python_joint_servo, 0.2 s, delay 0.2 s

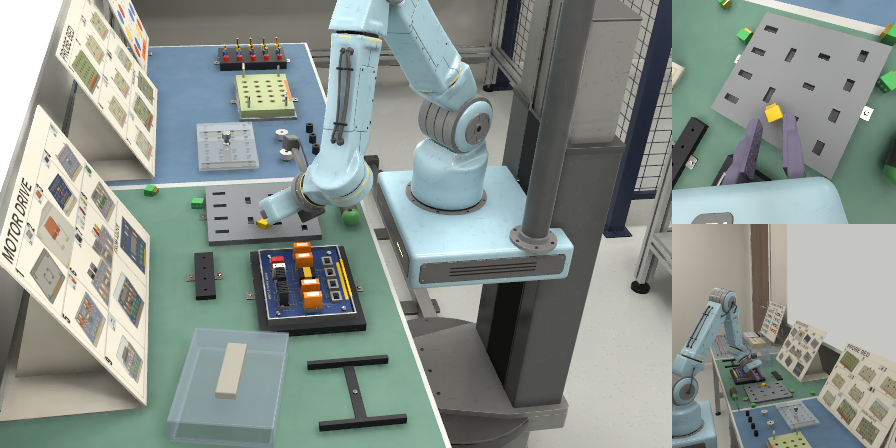R joints -30 32 21 127 -90 78 -45, 423 171 56, 45 -61 -65, -81 -59 0, 25. Torso joints 420. Base. Camera 562 1447 852, -16 -82 -54, -99 16 4
arm.servo_j([-0.520, 0.551, 0.359, 2.212, -1.578, 1.359, -0.780])
arm.gripper.move(0.025)
torso.move(0.420)
base.move(0.000, 0.000, 0.000)

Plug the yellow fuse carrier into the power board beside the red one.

arm.servo_j([-0.593, 0.553, 0.318, 2.336, -1.823, 1.345, -0.676])
